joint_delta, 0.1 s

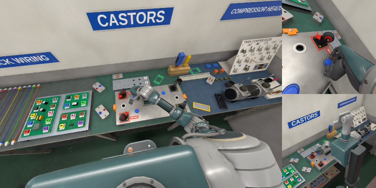R joints 15 27 -41 106 20 -61 17, 485 -21 53, 2 1 -100, 87 49 2, 11, tips 17 28 106, 18 64 108, 7 43 68, -10 41 61, -22 40 55. Torso joints 793. Base. Head -10 60. Camera 128 -5 717, 49 -9 -87, -17 -98 1

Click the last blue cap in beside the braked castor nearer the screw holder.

R500503504496517507497497t500502499i500497499m500500500r500500501l500500500 E501500
